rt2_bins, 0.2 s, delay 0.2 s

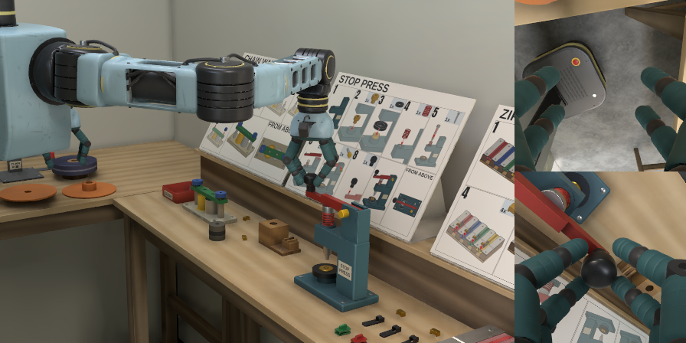R 454 -439 1014, 0 0 -100, -47 88 0, 18, tips 18 -17 131, 19 17 131, -19 17 131, -19 -17 131. L 347 264 940, 1 0 -100, 91 -42 0, 62, tips 19 39 131, 19 -39 131, -19 -39 131, -19 40 131. Base. Camera -691 -1350 1432, 71 65 -27, 68 -73 1

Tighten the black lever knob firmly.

0 128 128 128 129 129 206 214 128 128 128 128 128 128 128 128 128 128 128 128 128 128 128 128 128 128 111 128 128 128 128 128 128 128 128 128 128 128 128 128 128 128
